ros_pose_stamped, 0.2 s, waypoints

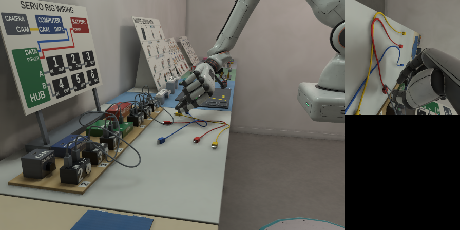R 621 107 68, 73 35 -59, -43 90 -1, 2, tips 29 46 177, 29 87 178, 8 53 98, -14 52 85, -30 52 79. Base. Camera 407 1161 344, 22 -94 -28, -97 -23 1
pose: {position: {x: 0.6213, y: 0.1066, z: 0.0676}, orientation: {x: -0.199, y: 0.868, z: 0.098, w: 0.444}}
gripper: {position: 0.0025}
thumb: {thumb_x: 0.0295, thumb_y: 0.0458, thumb_z: 0.1770}
index: {index_x: 0.0294, index_y: 0.0865, index_z: 0.1777}
middle: {middle_x: 0.0079, middle_y: 0.0525, middle_z: 0.0977}
ring: {ring_x: -0.0139, ring_y: 0.0522, ring_z: 0.0851}
little: {little_x: -0.0300, little_y: 0.0522, little_z: 0.0794}
base: {forward: 0.0000, left: 0.0000, turn_left: 0.000}

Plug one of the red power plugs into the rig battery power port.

pose: {position: {x: 0.6229, y: 0.1057, z: 0.0666}, orientation: {x: -0.167, y: 0.875, z: 0.087, w: 0.447}}
gripper: {position: 0.0019}
thumb: {thumb_x: 0.0299, thumb_y: 0.0462, thumb_z: 0.1772}
ring: {ring_x: -0.0140, ring_y: 0.0515, ring_z: 0.0857}
little: {little_x: -0.0291, little_y: 0.0523, little_z: 0.0794}
base: {forward: 0.0002, left: -0.0001, turn_left: 0.000}
